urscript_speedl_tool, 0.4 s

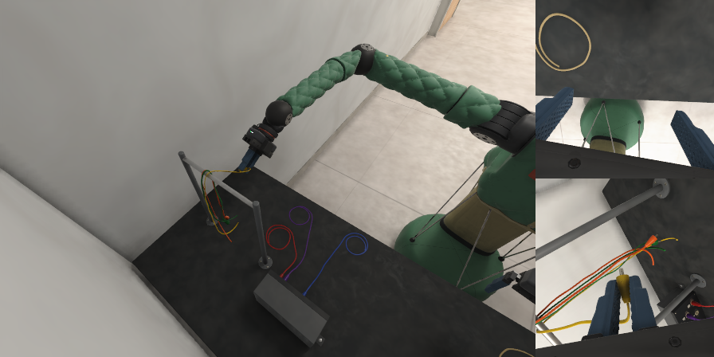R -107 611 527, -57 50 -66, 50 84 20, 13. L 549 666 118, 0 100 0, -65 0 76, 110. Base. Camera 849, -4 79 62, 100 5 0

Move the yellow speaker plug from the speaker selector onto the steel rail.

speedl(in_tool([0.002, 0.104, 0.218, -0.21, 0.07, 0.43]), a=5) # right
rq_move(255) # right
speedl(in_tool([0.000, 0.000, 0.000, 0.00, 0.00, 0.00]), a=5) # left
rq_move(0) # left
set_base([0.000, 0.000, 0.000])
